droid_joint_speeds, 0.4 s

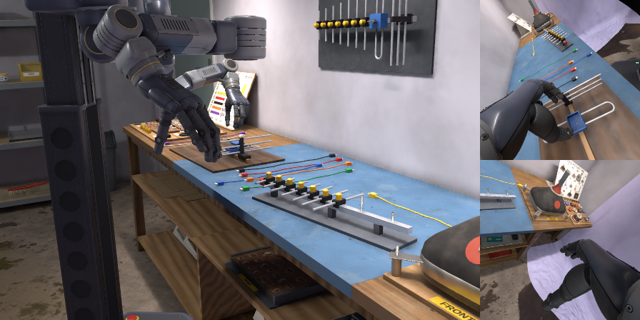R joints 5 88 87 124 -55 -104 -103, 291 -459 264, 0 0 -100, 94 -34 0, 96, tips 15 -12 123, 21 106 124, 4 106 125, -13 107 122, -28 104 102. L joints 97 53 -56 66 81 -114 -88, 268 519 140, -13 -12 -98, -56 83 -3, 59, tips 15 -10 125, 24 -84 125, 6 -84 125, -10 -40 66, -21 -39 60. Torso joints 582. Base. Camera 464 -1270 452, -9 97 -24, 100 9 -4

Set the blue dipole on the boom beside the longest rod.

[0.00, 0.00, 0.00, 0.00, 0.00, 0.00, 0.00, 0.00, 0.000, 0.000, 0.000, 0.000, 0.000, 0.000, 0.000, 0.000, 0.000, 0.000, 0.000, 0.000, 0.000, 0.000, 0.000, -0.04, -0.17, -0.08, -0.27, -0.20, 0.22, -0.32, 0.38, 0.000, 0.000, 0.000, 0.000, 0.000, 0.000, 0.000, 0.000, 0.000, 0.000, 0.000, 0.000, 0.000, 0.000, 0.000, 0.000, 0.000, 0.000, 0.000]
